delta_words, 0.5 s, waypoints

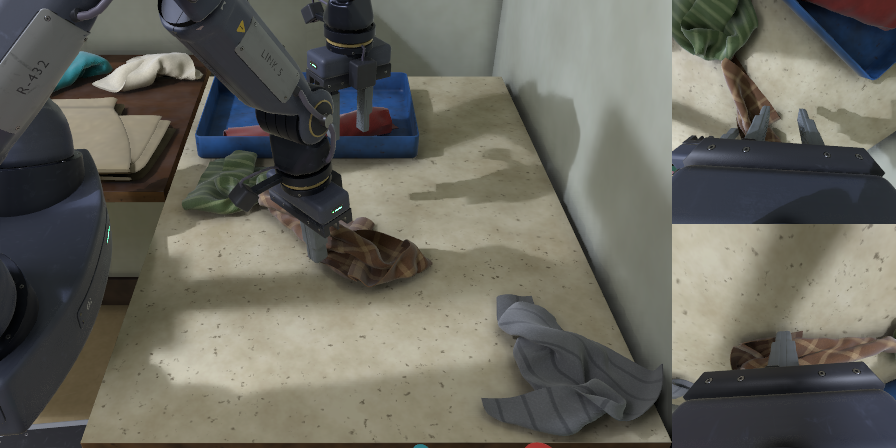R -25 580 735, 10 99 10, -66 -1 75, 0. L 18 480 901, 0 100 0, 85 0 52, 40. Base. Camera 611, 0 59 81, 100 0 0

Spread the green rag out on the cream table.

R right 1 down 14 away 1 tipaway 0 open 4 L right 4 away 3 cw 4
